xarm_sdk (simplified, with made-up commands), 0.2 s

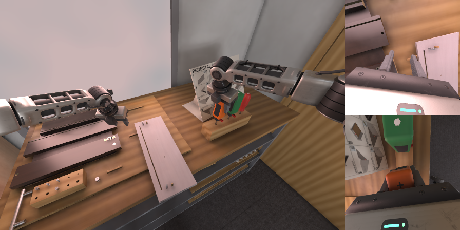R 570 -277 171, 18 -31 -94, -86 -50 0, 42. L 596 191 93, 34 -5 -94, -13 -99 0, 44. Base. Camera 124 -9 540, 75 -8 -66, -10 -99 0
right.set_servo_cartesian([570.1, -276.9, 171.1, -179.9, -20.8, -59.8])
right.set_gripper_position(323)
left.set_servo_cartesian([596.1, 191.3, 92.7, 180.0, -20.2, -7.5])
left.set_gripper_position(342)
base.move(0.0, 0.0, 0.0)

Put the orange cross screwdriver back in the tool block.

right.set_servo_cartesian([570.1, -276.9, 168.0, -179.7, -20.8, -59.8])
right.set_gripper_position(246)
left.set_servo_cartesian([595.9, 191.4, 92.7, 180.1, -20.3, -7.4])
